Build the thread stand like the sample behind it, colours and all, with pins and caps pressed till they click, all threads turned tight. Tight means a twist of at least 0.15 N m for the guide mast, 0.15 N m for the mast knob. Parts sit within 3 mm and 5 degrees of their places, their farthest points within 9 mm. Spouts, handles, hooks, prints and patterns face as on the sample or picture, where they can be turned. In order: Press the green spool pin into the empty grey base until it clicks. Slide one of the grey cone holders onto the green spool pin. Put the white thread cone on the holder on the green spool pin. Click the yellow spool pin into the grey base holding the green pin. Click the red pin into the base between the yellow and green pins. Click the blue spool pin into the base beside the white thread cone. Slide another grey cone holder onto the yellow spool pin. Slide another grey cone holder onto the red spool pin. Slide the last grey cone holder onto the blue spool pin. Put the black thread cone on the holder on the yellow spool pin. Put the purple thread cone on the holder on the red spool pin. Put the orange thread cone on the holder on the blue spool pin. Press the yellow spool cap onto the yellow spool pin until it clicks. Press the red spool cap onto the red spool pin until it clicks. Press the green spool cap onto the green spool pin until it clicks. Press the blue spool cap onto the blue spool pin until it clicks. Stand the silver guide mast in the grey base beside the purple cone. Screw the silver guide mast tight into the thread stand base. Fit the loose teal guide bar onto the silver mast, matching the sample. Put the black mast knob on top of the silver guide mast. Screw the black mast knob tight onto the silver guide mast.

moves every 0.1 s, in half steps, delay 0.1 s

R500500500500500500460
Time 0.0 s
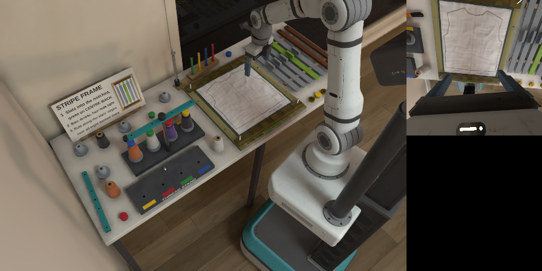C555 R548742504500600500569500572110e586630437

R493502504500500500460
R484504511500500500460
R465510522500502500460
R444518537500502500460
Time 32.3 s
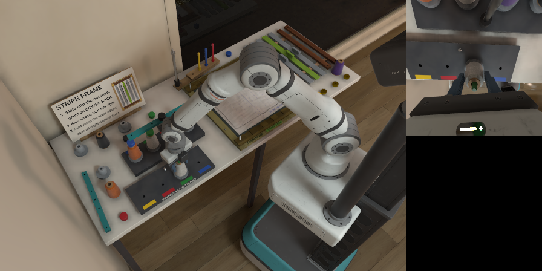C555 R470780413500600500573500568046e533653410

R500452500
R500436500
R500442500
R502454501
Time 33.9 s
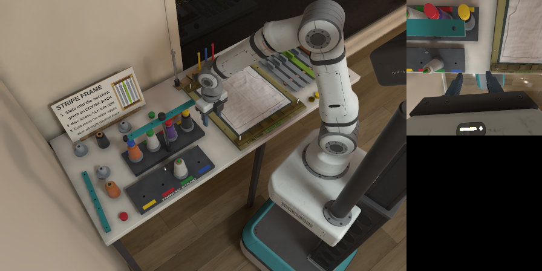C555 R504750446499600500575500566053e570631421

R576490578502502499500
R577490576502502499500
R577490576
R576492576501502498500
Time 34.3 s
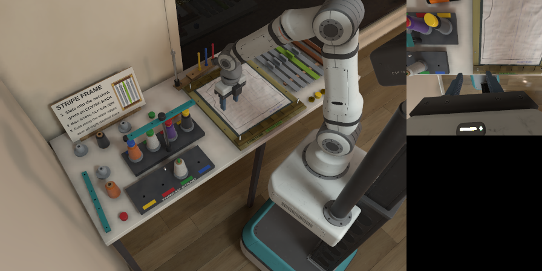C555 R523748465500600499576501565053e582628424

R576494576
R576492576500502500500
R576492578
R576492578502502499500
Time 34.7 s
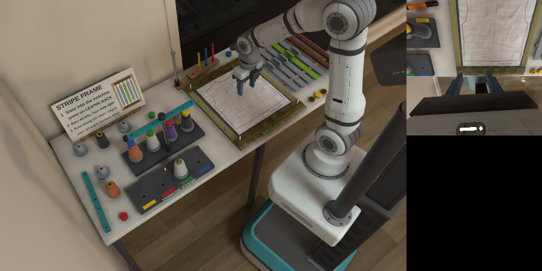C555 R540746481499600499577501564053e587628428

R576492576501502498500
R576490578501502498500
R576490578
R576490578502502499500
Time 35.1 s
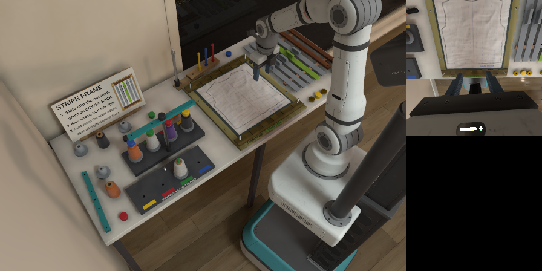C555 R556744498500600500578500563053e591629434

R576490578500504500500
R576488578
R576488578501502498500
R576488578
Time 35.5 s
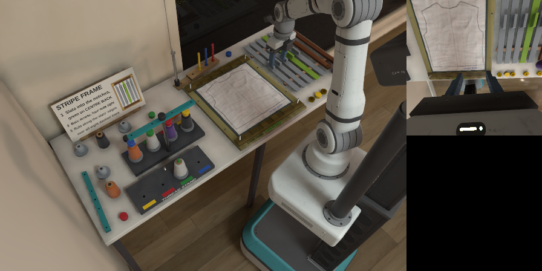C555 R573741515499600499579501562053e595631442

R576486578
R576486578500502500500
R576484576
R575484574502502499500
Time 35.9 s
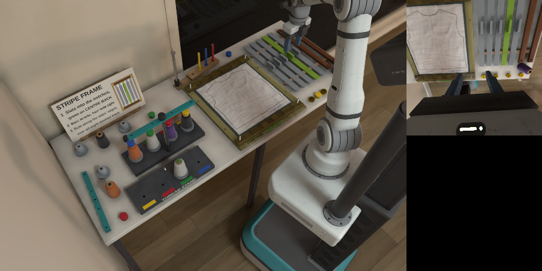C555 R588739530500600499579501561053e598634450

R575484574
R572484571499502498500
R563486561
R550488550502502499500
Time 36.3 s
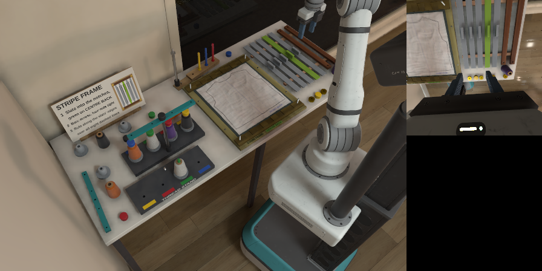C555 R606735548500600499580501560053e605641463

R534492534502502499500
R520496519
R508498508
hold
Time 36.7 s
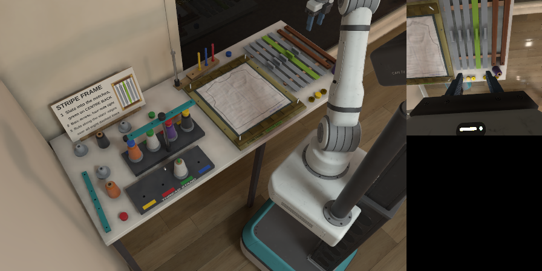C555 R613733554500600500581500559053e607643467

hold
hold
B499500501
B494500508
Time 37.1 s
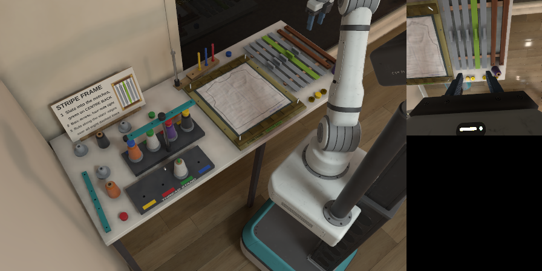C555 R613733554500600500581500559053e607643466

B483500523
R501498498 B472499542
B462499558
R498500499 B455499572
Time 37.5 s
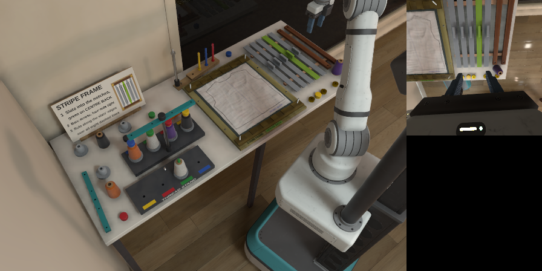C555 R611733547500600500576500564053e611643459

R498500499 B451498584
B451498589
R498500501 B455498591
B461498587
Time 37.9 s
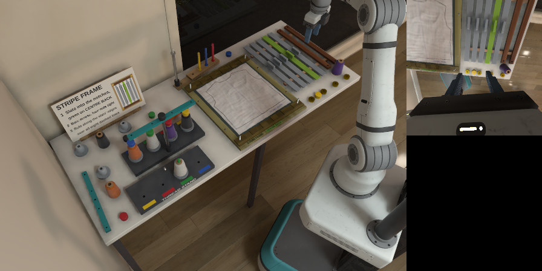C555 R603733531500600500565500576053e617643445

B470497576
R502500501 B482497559
R498500501 B494496539
R499502502 B504494525
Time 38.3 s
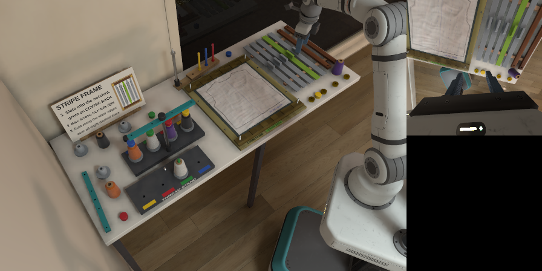C555 R591733519500600500555500584053e617643436

B514494528
R499502502 B522494540
B529495557
B535497576
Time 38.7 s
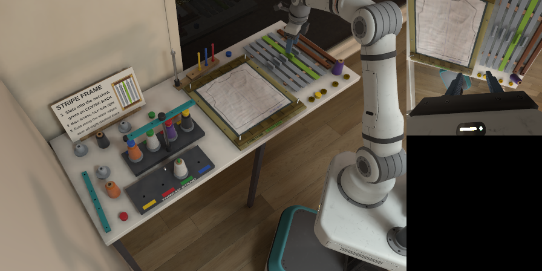C555 R578733522500600500552500585053e606643439

R498500499 B541499592
R493500496 B545501602
R498500499 B547503608
B548506610
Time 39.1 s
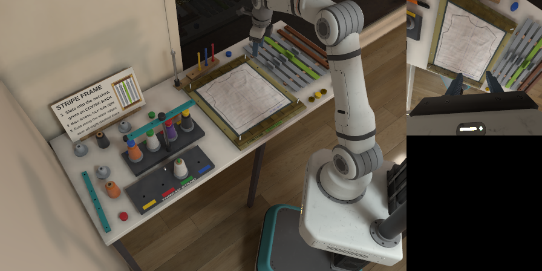C555 R538733516500600500538500593053e579643438

B546508603
B540508594
B536512576
B530514549
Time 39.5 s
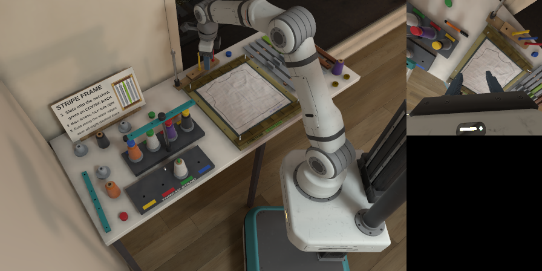C555 R495733499500600500517500598053e555643433

R502498499 B521515531
B513517508
R505500505
R504500501
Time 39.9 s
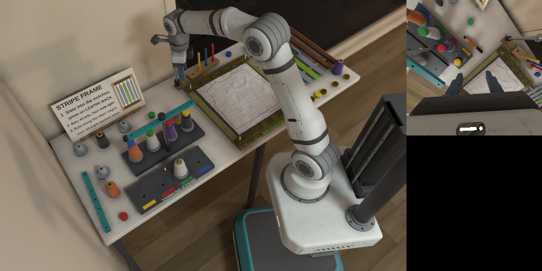C555 R475733488501600500508500600053e539643427

R507498502
hold
hold
R500500500
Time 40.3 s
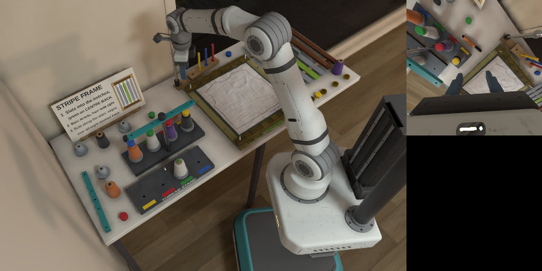C555 R477733489500600500508500600053e539643428

hold
hold
hold
B502500498
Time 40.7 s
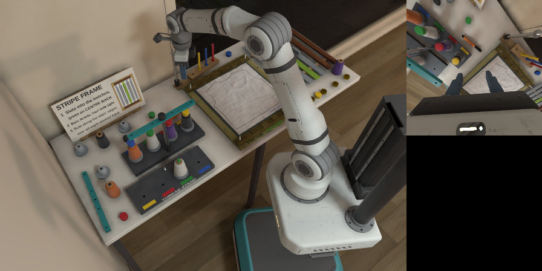C555 R477733490500600500509500600053e539643428

B509500490
B519500477
R498502501 B528499461
B534498443
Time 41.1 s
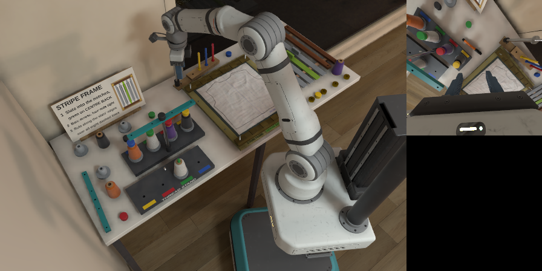C555 R471733491500600500511500599053e532643428

R503500503 B537496433
B536495431
B531494437
B521494453
